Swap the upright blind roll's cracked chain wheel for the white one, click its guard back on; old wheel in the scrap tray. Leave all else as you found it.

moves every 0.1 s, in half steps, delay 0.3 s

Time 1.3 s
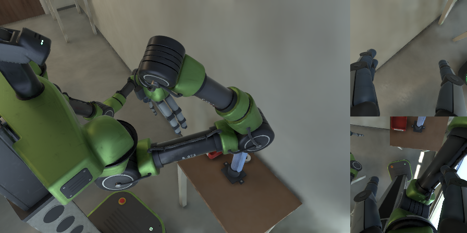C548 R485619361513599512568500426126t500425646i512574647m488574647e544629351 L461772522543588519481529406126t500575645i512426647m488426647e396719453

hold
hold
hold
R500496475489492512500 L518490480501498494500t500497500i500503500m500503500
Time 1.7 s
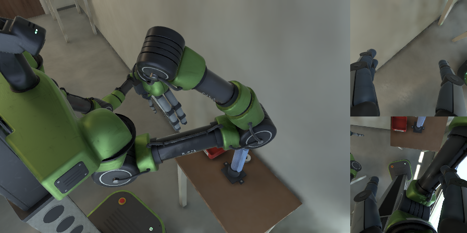C548 R485616361512599512568500426126t500425646i512574647m488574647e545626351 L461769522543588519481529406126t500575645i512426647m488426647e396714453

R504496450477484525500 L539482458503498486500t500489500i500511500m500511500
R512494419464474543500 L564468434503496480500t500488500i500512500m500512500
R520492396457466555500 L579456415504494474500t500489500i500511500m500511500
R528492381455462565500 L587444402502492474500t500489500i500511500m500511500
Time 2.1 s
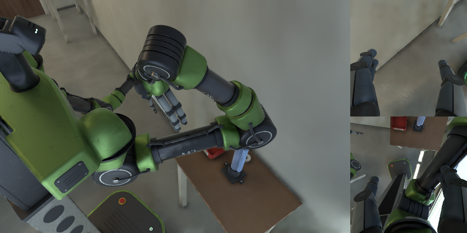C548 R485616359508599508570500428126t500425646i512574647m488574647e545627350 L463768520545587520482530406124t500571646i512430647m488430647e396715451

R538494375456458569500 L586438396501492473500i500506500m500506500
R546498374459458574500 L584430397498494475500t500491501i500506501m500506501
R555506374462456577500 L580428396498494477500t500499500i500502500m500502500
R562516377466456578500 L576424395497494479500t500497500i500504500m500504500
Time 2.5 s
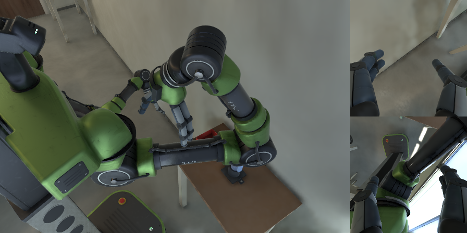C548 R488615341477596484581510442126t500425646i512574647m488574647e546643342 L476760506555580523490534407096t500557646i512444647m488444647e395720441

R566528378469456581500 L573422392495494480500
R569540383471456581500 L569420392492494482500t500493500i500505500m500505500
R568552387473454582500 L567418391492494483500t500477499i500516500m500516500
R564562394474454580500 L565418391491494485500t500495500i500504500m500504500
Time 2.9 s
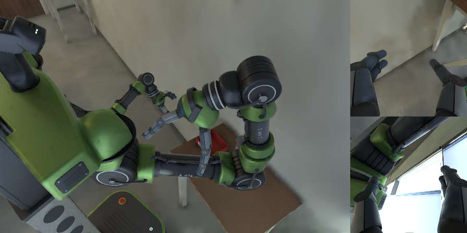C548 R497616321447574459583536457126t500425646i512574647m488574647e542667336 L489749490563574525497534406088t500553646i512448647m488448647e395723433

R559570404474454580500 L563418390489492487500t500506499i500497499m500497499
R555572413474454580500 L561418390488492489500
R553570423472452579500 L559418387486492488500
R550562434472450578500 L558418387486492490500i500497500m500497500
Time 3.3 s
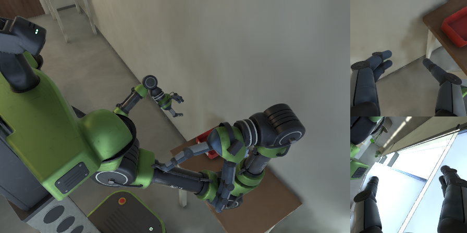C548 R507624304433540437569565468126t500425646i512574647m488574647e527694333 L500736473567570524503529405072t500544646i512455647m488455647e397724428

R553552445471446575500 L558420385485490492500
R557540461469444573500 L558420385485490494500
R567528473470442571500 L559422383485488494500
R577518489469440566500 L559424383483488496500
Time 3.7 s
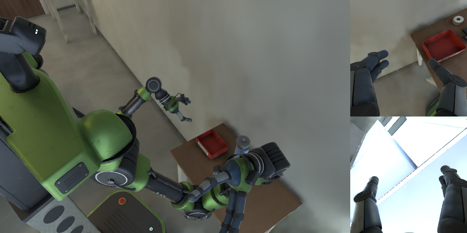C548 R515633292443502418544585471126t500425646i512574647m488574647e503716334 L510724455569568523510522403085t500551645i512449646m488449646e402723424

R588512502469436564500 L559426381483486496500
R600508519469434564500 L561428381482484498500
R611506534471434565500 L562430377482482498500
R616506548472434563500 L564434378482482498500
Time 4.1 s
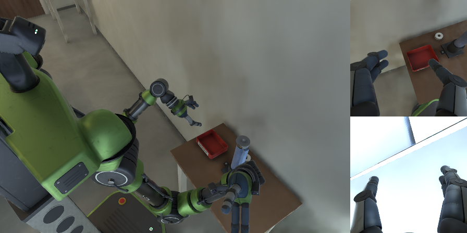C548 R528636289477472407520592467126t500425646i512574647m488574647e481726334 L519712437569569522517514402085t500552645i512449647m488449647e410720420

R619508561475436560500 L566436378484480498500
R618512571475438558500 L570440377484478498500
R614516580476440556500 L574444378486476499500
R608520587476442554500 L580454380488474497500
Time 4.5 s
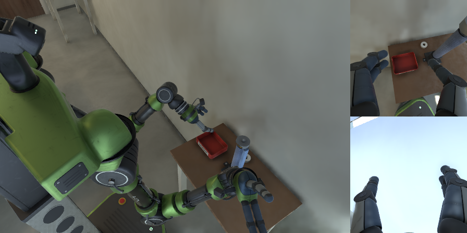C548 R547637295521458412502590457126t500425646i512574647m488574647e467729335 L529702418567571522527505404085t500552645i512449647m488449647e420715414

R605526592477444552500 L583464385493474496500
R597530597477444552500 L579476398499474496500
R592532602477446552500 L571486415503478495500
R585538604477448552500 L554496440505482495500
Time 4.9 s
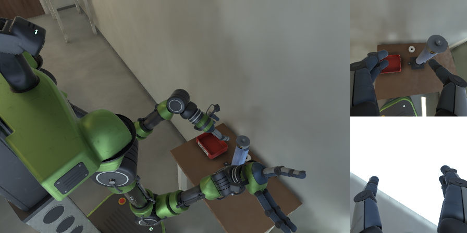C548 R566640308559460430491583445126t500425646i512574647m488574647e463730335 L542695400564572527540498408085t500552645i512449647m488449647e431708404

R578540608476448554500 L539500458505488495500
R571546613474448555500 L522502479505492497500
R562550615471448557500
R552556612467450558500
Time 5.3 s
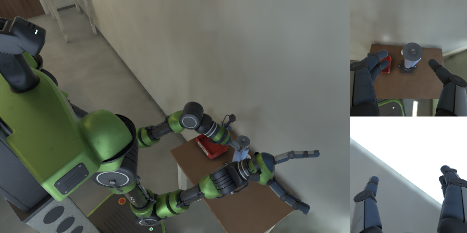C548 R580646322582471451487574434126t500425646i512574647m488574647e464730335 L551693389562571534549499413085t500552645i512449647m488449647e436702397

R541558607467450558500
R528554592468456554500
R516546574470462546500
R508534551477472535500
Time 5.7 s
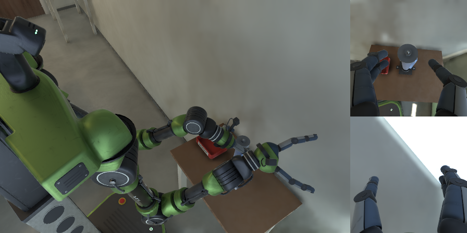C548 R592657343598497482487557419126t500425646i512574647m488574647e472728335 L554693387562569537552500414085t500552645i512449647m488449647e438700395

R502522533483480525500
R499512518490488514500
hold
hold
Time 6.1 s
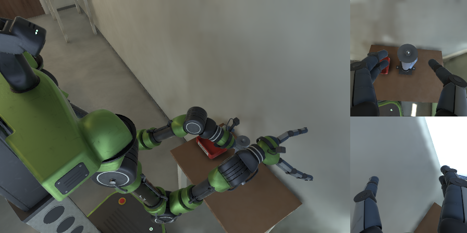C548 R594664353599517498491542410126t500425646i512574647m488574647e480726336 L554694387562569537551500414085t500552645i512449647m488449647e437700395

hold
hold
hold
hold
R496496501 L496498499
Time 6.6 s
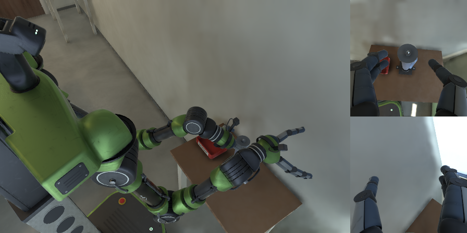C548 R594665354598520500492540409126t500425646i512574647m488574647e481726336 L554694387562569537551500414085t500552645i512449647m488449647e437700395

R494494500 L494496500
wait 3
L498498500
hold
hold
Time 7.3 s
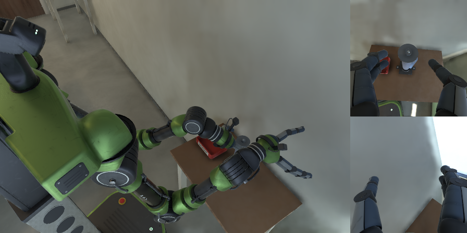C548 R594665354598520500492540409126t500425646i512574647m488574647e482726336 L553693387562569537551500414085t500552645i512449647m488449647e437701395

L507512506t500494500i500509500m500509500
L517528515i500511500m500511500
L524538520i500505500m500505500
L528540521t500494500i500505500m500505500
L522534518
L515526514t500485499i500512499m500512499
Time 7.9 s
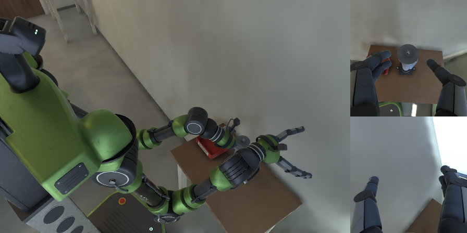C548 R594665354598520500492540409126t500425646i512574647m488574647e482726336 L556697389562570537551500414072t500546645i512457647m488457647e438700396

Lt500495500i500503500m500503500
Lt500501500i500499500m500499500
Lt500506500
Lt500505500
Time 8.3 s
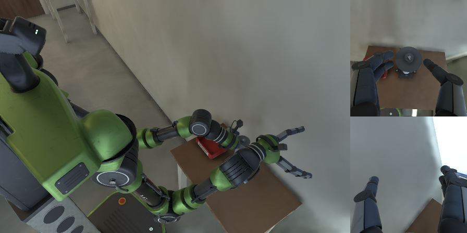C548 R594665354598520500492540409126t500425646i512574647m488574647e482726336 L559701391562569537551500414054t500536645i512464646m488464646e438700397

L498498500t500502500
L498498500i500499500m500499500
hold
hold
L500500500t500495500i500505500m500505500
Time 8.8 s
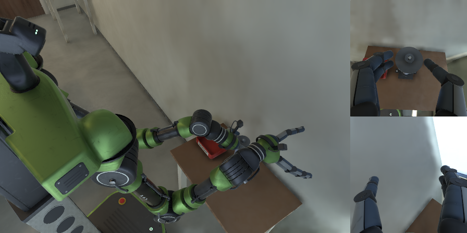C548 R594665354598520500492540409126t500425646i512574647m488574647e482726336 L559702392562569537551500414065t500542645i512460646m488460646e438700397

hold
L500500500t500495500i500505500m500505500
Lt500495500i500505500m500505500
Lt500495500i500505500m500505500
Lt500495500i500505500m500501500
Lt500494499m500505499
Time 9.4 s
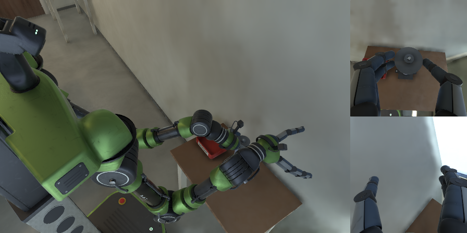C548 R594665354598520500492540409126t500425646i512574647m488574647e482726336 L560702392562569537551500414055t500537645i512465646m488465646e438700397

Lt500481495i500514497m500515497
Lt500469489i500525493m500525493
Lt500466487i500528492m500528492
Lt500466486i500529491m500529491
Lt500466487
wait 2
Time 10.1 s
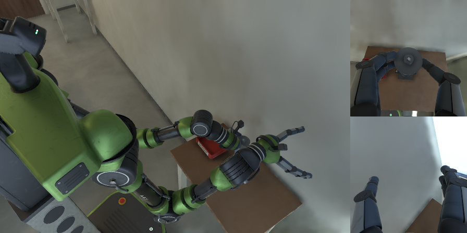C548 R594665354598520500492540409126t500425646i512574647m488574647e482726336 L560702392562569537551501414047t500532644i512468646m488467646e438700397

Rt500508500i500492500m500492500 L496486499
Rt500512500i500488500m500488500 L496472501
Rt500511500i500489500m500489500 L493454502
R495498503500500502500t500510499i500490499m500490499 L489432510
R489504520494498507500t500511500i500489500m500489500 L476426531
R483516541490496514500t500511500i500489500m500489500 L462418559
R475530566484494523500t500512500i500488500m500488500 L448422584
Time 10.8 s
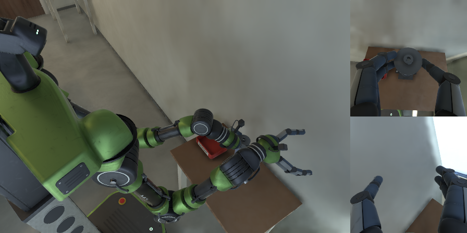C548 R594665354598520500492540409110t500436646i512563647m488563647e482726336 L560699392562569537551500414047t500532644i512468646m488467646e439699397

R464540584478492530500t500503500i500498500m500498500 L437428602
R454548592473492534500t500515500i500489500m500489500 L429440610
R446550592470492536500t500504500i500496500m500496500 L425448615
R439552588468492535500t500513499i500489500m500489500 L423456617
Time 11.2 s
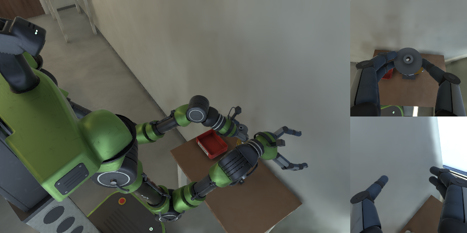C548 R592668361596528501491534406081t500450646i512548647m488548647e483725338 L554686401562569537551500414047t500532644i512468646m488467646e440698402

R433554584466492535500t500498500i500500499m500500499 L423464619
R427554578467490533500t500497500i500501500m500501500 L420470620
R422550573467490533500 L420472622
R415546565467488533500i500502500m500502500 L422474621
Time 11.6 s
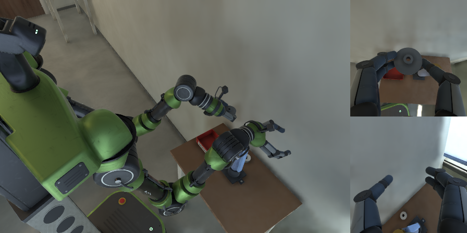C548 R584677375589545499490517402064t500460646i512541647m488541647e484724345 L543678419562569537551500414047t500532644i512468646m488467646e438701411

R413542558469490531500 L426476615
R418536545474490529500 L433478603
R427530535479492526500 L443480587
R445520523482494520500 L455482565
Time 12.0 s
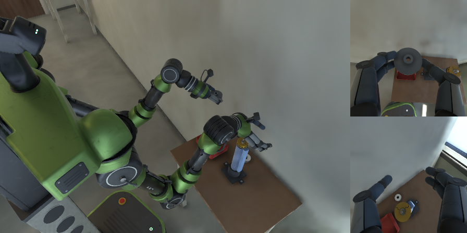C548 R572685387580559494495498400071t500455646i512543647m488543647e484724351 L532674438562569537551500414047t500532644i512468646m488467646e434703422

R459514514488498515500 L468488546
L481490526
hold
R492500500
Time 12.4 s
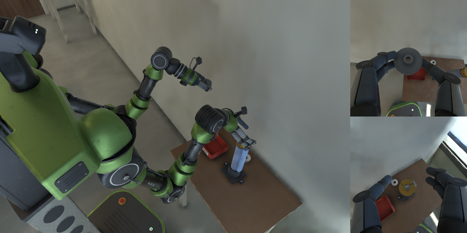C548 R561690392572568490500486401071t500455646i512544647m488544647e483723355 L523672451562569537551500414047t500532644i512468646m488467646e432703429

L496498501
hold
hold
hold
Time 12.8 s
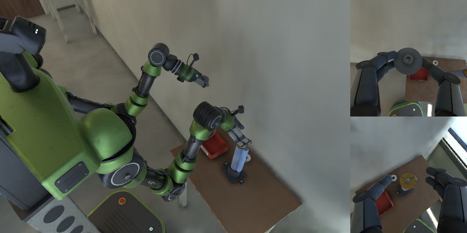C548 R559691393570570489500484401071t500455646i512544647m488544647e483723356 L522671453562569537551500414047t500532644i512468646m488467646e432703430

R500516500t500504500i500496500m500496500
R502532499t500512500i500488500m500488500
R502544499i500488500m500488500
R502546499500498498500t500512500i500488500m500488500
R502540499t500504499i500498500m500498500
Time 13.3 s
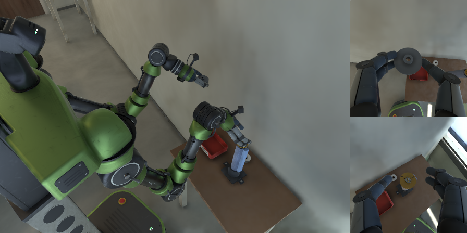C548 R559692393570570488500484401068t500457646i512542647m488542647e482723355 L522671453562569537551500414047t500532644i512468646m488467646e432703430

R500530498t500515496i500489498m500489498
Rt500505500i500495500m500495500
R498508500500500500500t500499501m500500501
Rt500509498i500495499m500490498
